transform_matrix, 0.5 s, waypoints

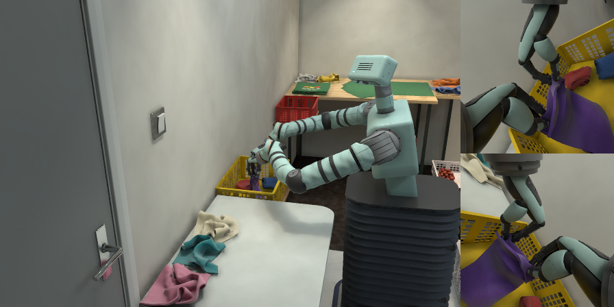R 620 -120 185, 14 7 -99, 88 45 16, 3, tips 13 34 104, 18 48 106, 3 50 105. L 618 -48 173, 13 -8 -99, -88 45 -16, 2, tips 13 -24 104, 18 -39 105, 3 -38 105. Base. Camera 147 1750 997, 29 -89 -36, -96 -29 -3
right matrix: -0.453 0.881 0.139 0.620 0.891 0.447 0.072 -0.120 0.001 0.157 -0.988 0.185; gripper: 0.003; thumb: 0.013 0.034 0.104; index: 0.018 0.048 0.106; middle: 0.003 0.050 0.105
left matrix: -0.459 -0.878 0.134 0.618 -0.888 0.452 -0.083 -0.048 0.012 -0.157 -0.988 0.173; gripper: 0.002; thumb: 0.013 -0.024 0.104; index: 0.018 -0.039 0.105; middle: 0.003 -0.038 0.105
base: 0.000 0.000 0.000

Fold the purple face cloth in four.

right matrix: -0.454 0.871 0.189 0.656 0.891 0.445 0.092 -0.121 -0.004 0.210 -0.978 0.156; gripper: 0.000; thumb: 0.015 0.054 0.095; index: 0.017 0.033 0.099; middle: 0.004 0.044 0.102
left matrix: -0.460 -0.868 0.185 0.654 -0.888 0.448 -0.106 -0.048 0.010 -0.213 -0.977 0.144; gripper: 0.000; thumb: 0.015 -0.046 0.096; index: 0.015 -0.025 0.097; middle: 0.004 -0.031 0.101
